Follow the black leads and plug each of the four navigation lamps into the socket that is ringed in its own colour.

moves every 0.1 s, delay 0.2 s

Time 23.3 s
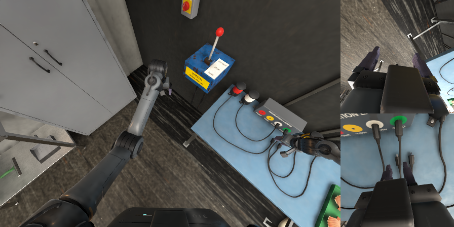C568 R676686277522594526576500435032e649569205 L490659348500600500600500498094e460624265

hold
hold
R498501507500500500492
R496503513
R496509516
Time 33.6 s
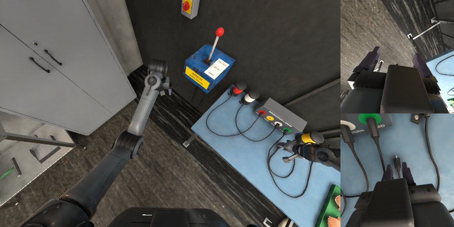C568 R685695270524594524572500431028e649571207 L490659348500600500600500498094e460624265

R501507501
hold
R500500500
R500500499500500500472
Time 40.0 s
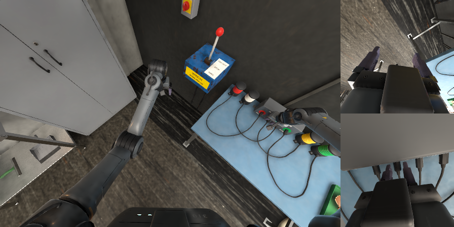C568 R672688312524594524571500429032e641577237 L490659348500600500600500498094e460624265

R483467483
R480469480500500501533
R481473480
R485480484499500500512
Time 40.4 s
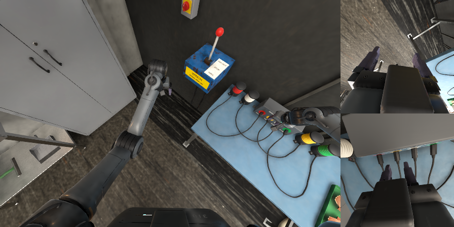C568 R667675307525594524571500429043e646571226 L490659348500600500600500498094e460624265

R489487490
R494493495
hold
R500500500
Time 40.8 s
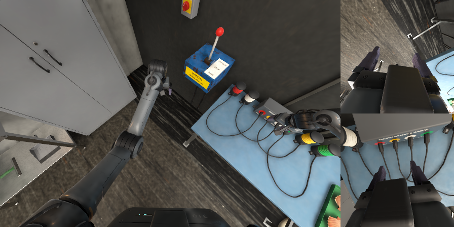C568 R661666300524594524571500429070e648568216 L490659348500600500600500498094e460624265

hold
hold
hold
hold
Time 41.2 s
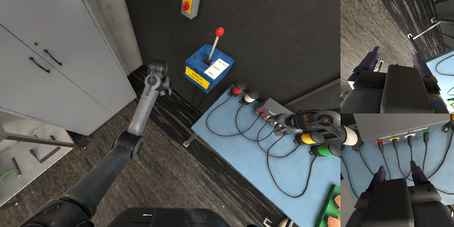C568 R660665300524594524571500429070e648568216 L490659348500600500600500498094e460624265

hold
hold
hold
hold
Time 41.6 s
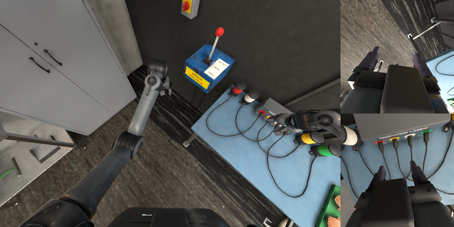C568 R660665300524594524571500429070e648568216 L490659348500600500600500498094e460624265

done
